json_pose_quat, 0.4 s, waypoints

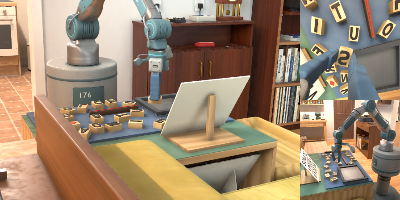R 589 171 92, 0 -1 -100, -91 42 0, 33. Base. Camera 2029 -358 515, -91 32 -28, 33 94 2
{"arm": {"position": [0.589, 0.171, 0.092], "rotation": [0.004, 0.538, -0.843, 0.004], "gripper": 0.033}, "base": [0.000, 0.000, 0.000]}

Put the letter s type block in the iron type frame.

{"arm": {"position": [0.559, 0.208, 0.090], "rotation": [0.003, 0.209, -0.978, 0.002], "gripper": 0.023}}
